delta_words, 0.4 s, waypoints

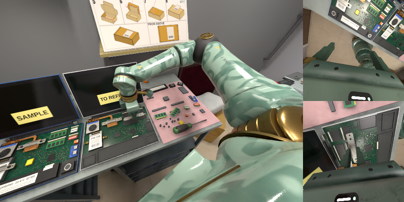R -89 411 300, 1 100 0, 35 0 -94, 17. L -416 207 10, 0 100 0, 81 0 59, 110. Base. Head -36 46. Camera 479, 0 72 69, 100 0 0

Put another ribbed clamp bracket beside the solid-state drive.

R left 117 down 1 near 74 cw 1 close 9 L right 0 tipaway 0 B500500500 E501500
